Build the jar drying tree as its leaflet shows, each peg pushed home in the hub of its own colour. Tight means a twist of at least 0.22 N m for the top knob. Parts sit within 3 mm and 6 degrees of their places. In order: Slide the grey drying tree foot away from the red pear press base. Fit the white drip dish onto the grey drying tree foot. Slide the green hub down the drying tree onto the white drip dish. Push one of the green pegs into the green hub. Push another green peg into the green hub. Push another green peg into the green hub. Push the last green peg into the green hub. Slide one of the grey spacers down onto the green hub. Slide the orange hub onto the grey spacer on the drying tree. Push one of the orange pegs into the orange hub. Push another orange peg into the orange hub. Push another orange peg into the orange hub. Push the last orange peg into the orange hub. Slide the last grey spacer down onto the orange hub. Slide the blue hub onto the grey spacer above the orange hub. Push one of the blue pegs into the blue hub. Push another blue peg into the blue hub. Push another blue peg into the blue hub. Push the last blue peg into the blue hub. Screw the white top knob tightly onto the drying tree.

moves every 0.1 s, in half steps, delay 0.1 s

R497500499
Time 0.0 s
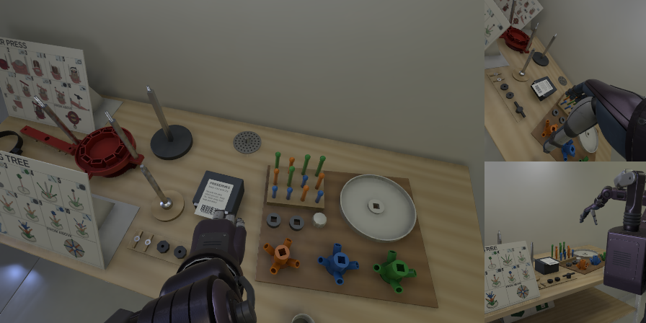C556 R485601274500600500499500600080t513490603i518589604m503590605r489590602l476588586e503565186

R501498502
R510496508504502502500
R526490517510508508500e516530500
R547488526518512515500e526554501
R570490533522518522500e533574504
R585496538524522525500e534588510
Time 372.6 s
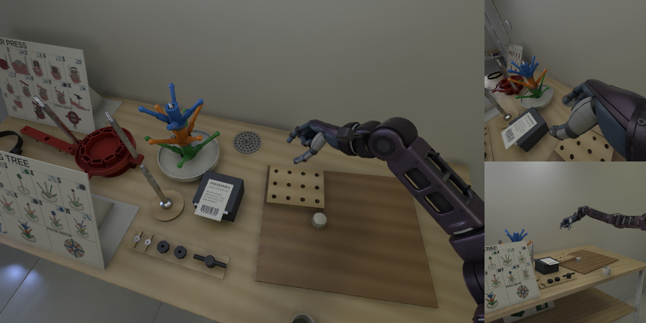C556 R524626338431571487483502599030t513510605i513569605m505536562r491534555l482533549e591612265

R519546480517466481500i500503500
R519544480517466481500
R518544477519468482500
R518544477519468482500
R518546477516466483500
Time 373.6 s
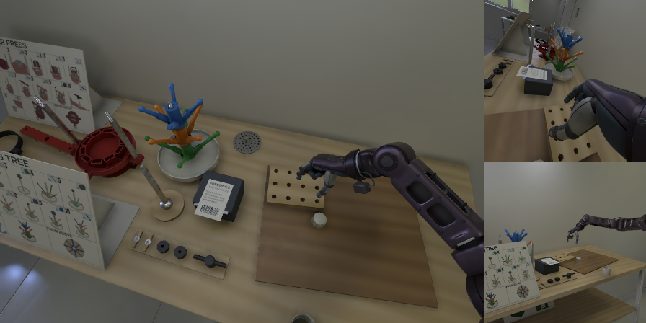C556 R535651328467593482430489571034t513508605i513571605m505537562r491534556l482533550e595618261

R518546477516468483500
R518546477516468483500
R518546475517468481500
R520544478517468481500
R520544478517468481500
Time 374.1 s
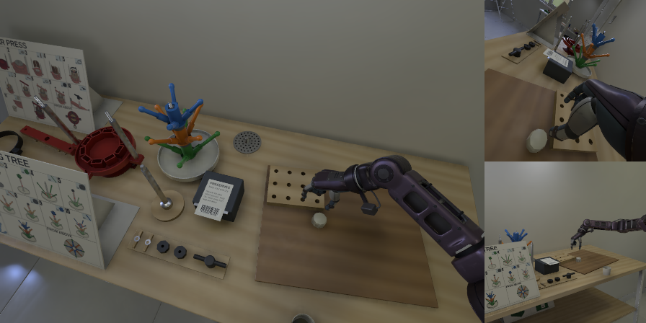C556 R541663323487599490412493546034t513508605i513571605m505537562r491534556l482533550e596621260

R517542479516470483500e507502496
R513536480513474487500e508500494
R509524486510482492500
R504512491505490495500
R501504496
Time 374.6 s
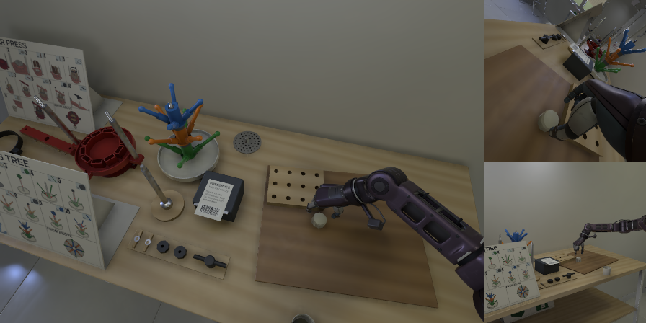C556 R545673320499600500403499525034t513508605i513571605m505537562r491534556l482533550e598622258

hold
hold
hold
R500522498
R500544498
R500550500
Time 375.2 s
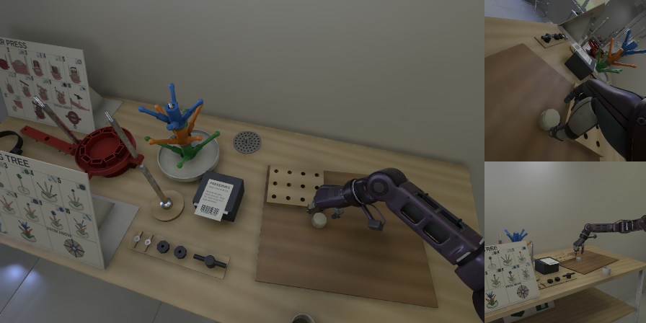C556 R545674320500600500403500525034t513508605i513571605m505537562r491534556l482533550e598623258

R500542500
R499524498
hold
hold
Rt500505500i500494500
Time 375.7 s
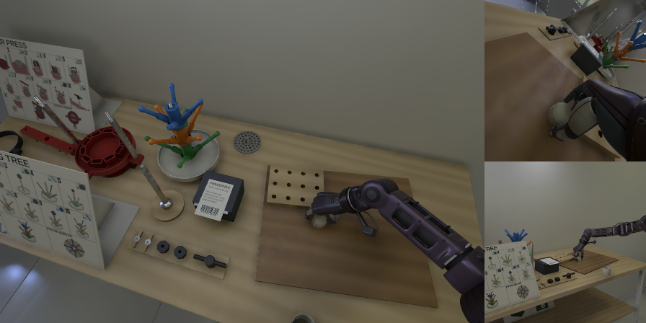C556 R545683320500600500403500525034t513508605i513571605m505537562r491534556l482533550e596627257

Rt500511500i500488500
Rt500511500i500488500
Rt500511500i500488500
Rt500501499i500497499
Rt500508498i501490498m500500499r500500498l500500499
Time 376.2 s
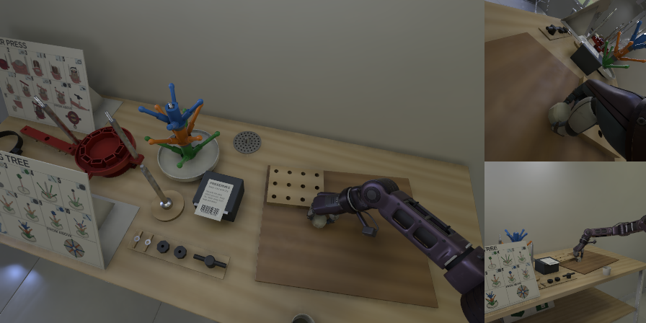C556 R545683320500600500403500525021t513516605i512562606m505537562r491534556l482533550e596627257

Rt501515496i502484495m500500497l500500498
Rt501519495i502483495r500500497l501500498
Rt501519495i502481495m500500497l501500498
Rm500500497r500500498l501500498
Rt501519496r500500498
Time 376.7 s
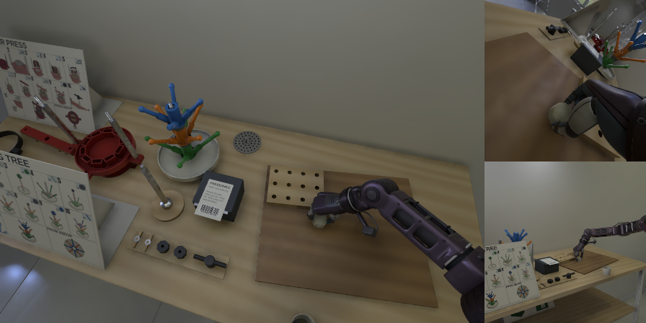C556 R545683320500600500403500525020t513516604i512561605m505537559r492534553l482533548e596627257

Rt501518496m500500497r500500498l500500498
hold
Rm500500498r500500498l500500498
R502486500m500500498r500500498
R506464501
R522448509500504500500m500501498r500501498l500501499
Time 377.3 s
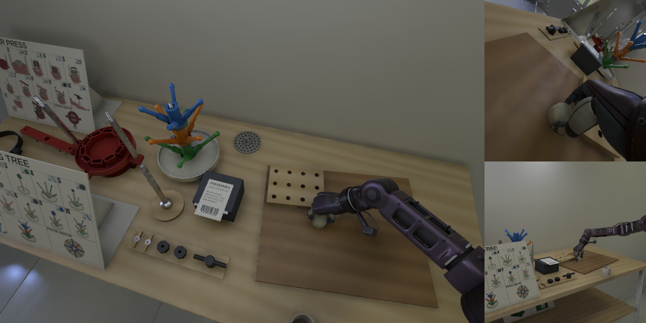C556 R545682320500600500403500525020t513516604i512561605m505537555r492534550l482533545e596626258

R550440522500510500500
R574444536500514500500
R585452540500514500500
R587458541500516500500t500518496r500501499l500501499
R587460539500516498500
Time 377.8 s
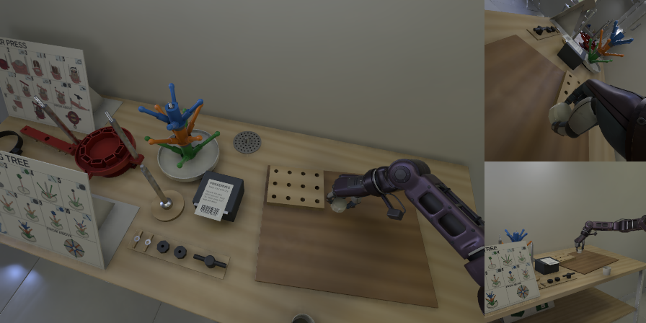C556 R559669327500600500405500533020t513516604i512561605m505538553r492535548l482534544e599620258

R576464534500514498500
R556472525500510498500
R533482516
hold
R502498499500502500500
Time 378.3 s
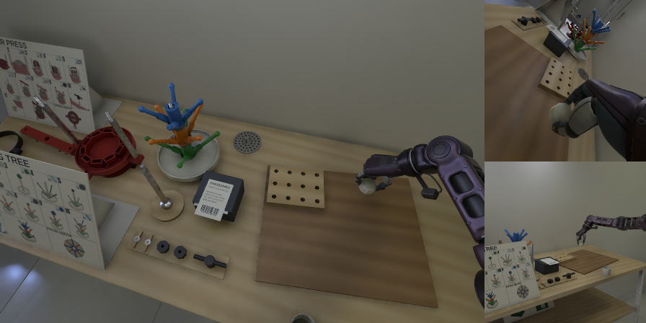C556 R576662335500600500409500542020t512516604i512560605m505538553r492535547l482535543e596616261

hold
hold
R499496498500500498500
R499492498e501488502
R497482497e500480502
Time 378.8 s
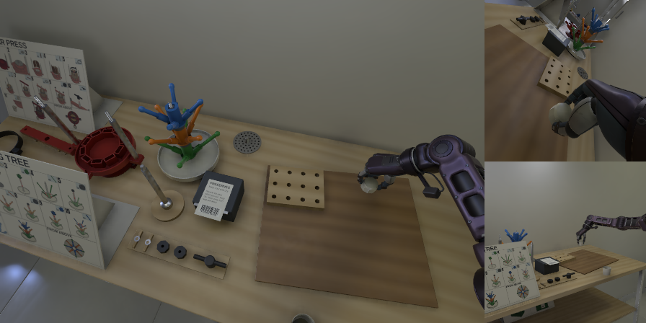C556 R577661335500600500410500543020t512516604i512560605m505538553r492535547l482535543e596616261

R499472498e497472503
R499462498e495462503
R499452498e498454501
R497442497e500448502
R499438496e500448502
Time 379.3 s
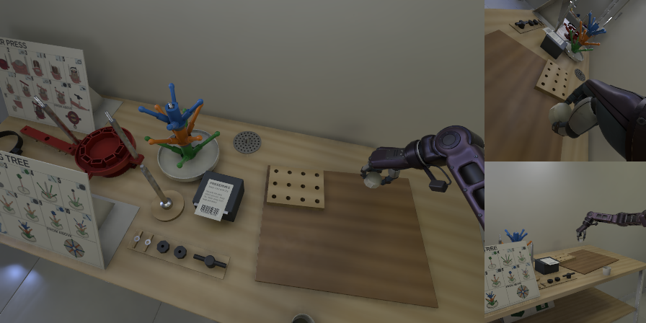C556 R577654335500600500410500543020t512516604i512560605m505538553r492535547l482535543e596608261

R499440496e500448502
R499448498e498450501
R499454498e497452503
R499450498e498452501
R499450496e498452501
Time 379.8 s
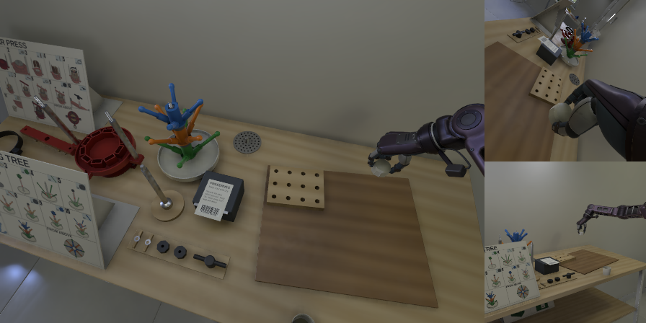C556 R577640335500600500410500543020t512516604i512560605m505538553r492535547l482535543e596595261

R499450496e498452501
R499452496e498452501
R499450498e498452501
R497450497e497452503
R497450497e498452501
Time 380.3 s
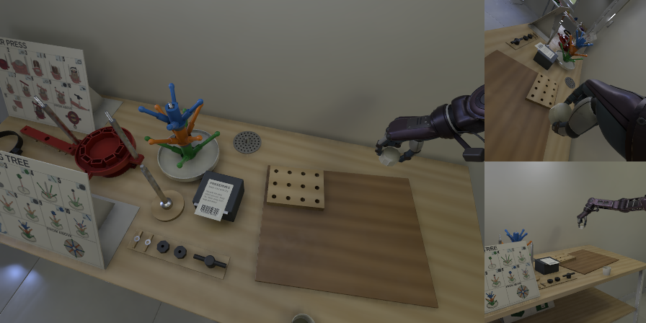C556 R577627335500600500410500543020t512516604i512560605m505538553r492535547l482535543e596582261

R499452496e498452501
R499450498e498452501
R499450498e497452503
R499458498e495456503
R499468496e496462501
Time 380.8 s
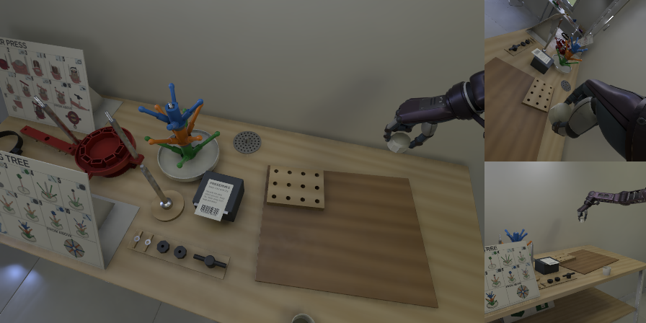C556 R577615335500600500410500543020t512516604i512560605m505538553r492535547l482535543e596570261

R497480495e500476502
hold
R499496498
hold
hold
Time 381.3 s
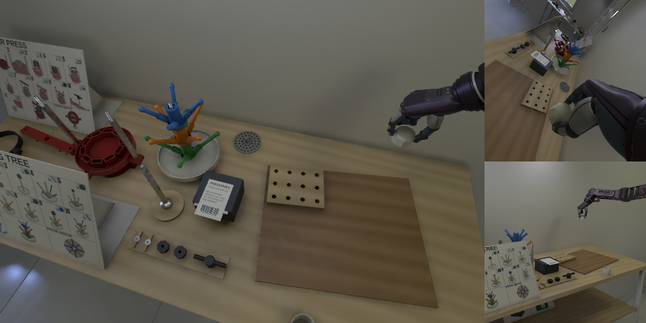C556 R577611335500600500410500543020t512516604i512560605m505538553r492535547l482535543e596565261

hold
B501500500
B505503502
B513508505
B522513509
B530517512
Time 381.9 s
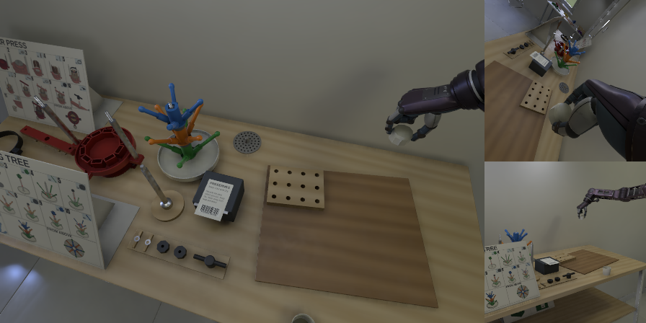C556 R575610336500600500409500542020t512516604i512560605m505538553r492535547l482535543e593565263

B537522515
B544527517
B549530519
B553532521
B557534523
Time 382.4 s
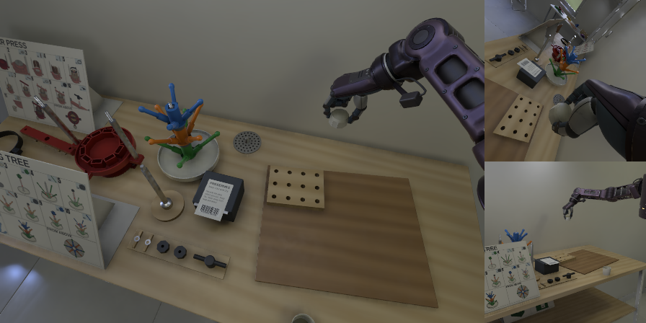C556 R543610351500600500407500537020t512516604i512560605m505538553r492535547l482535543e567565278

B559536524
B560537524
B559536524
B557534523
B554533521
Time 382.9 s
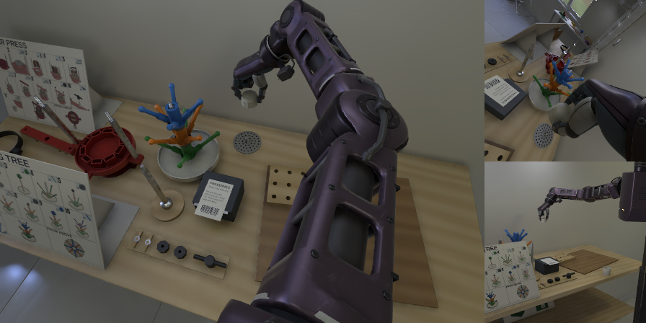C556 R494611369500600500404501529020t512516604i512560605m505538553r492535547l482535543e524565299

B549530519
B545527518
B538522515
B530518512
B521513509
